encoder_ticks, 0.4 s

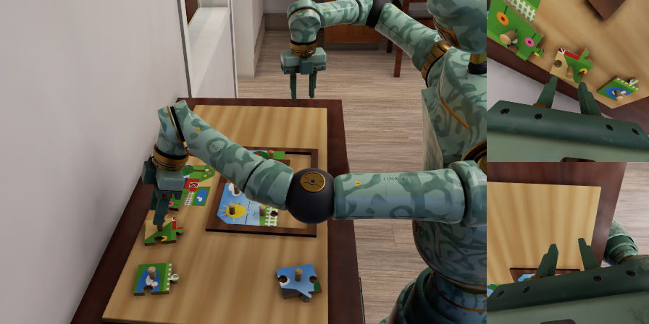R joints 117 65 -91 116 -120 123 85, 435 -302 1027, -1 0 -100, -96 -26 1, 38. L joints 98 11 -69 46 94 -111 -88, 715 172 991, 30 13 -94, -42 91 -1, 38. Torso joints 264. Base. Camera 399 927 1655, 14 -81 -57, -99 -14 -5
3376,2783,1010,3372,684,3443,3014,38,3158,2175,1261,2574,3115,785,1046,38,264,0,0,2048

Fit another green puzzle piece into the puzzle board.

3376,2783,1010,3371,684,3443,3014,38,3154,2177,1259,2578,3110,790,1048,38,264,0,0,2048
